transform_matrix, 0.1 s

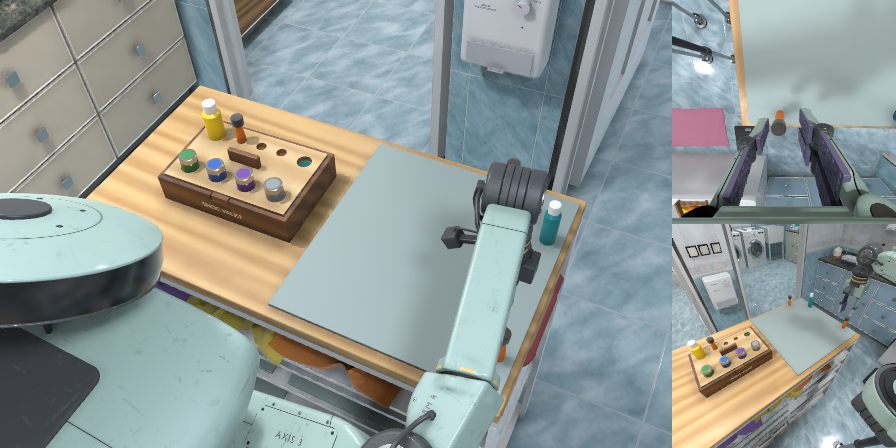R 553 -321 128, 0 1 -100, 100 2 0, 38. Base. Camera -36 -449 997, 55 36 -75, 48 -88 -8
matrix: -0.017 1.000 0.001 0.553 1.000 0.017 0.007 -0.321 0.007 0.002 -1.000 0.128; gripper: 0.038
base: 0.000 0.000 0.000

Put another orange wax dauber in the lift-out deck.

matrix: -0.017 1.000 0.000 0.546 1.000 0.017 0.000 -0.342 0.000 0.000 -1.000 0.120
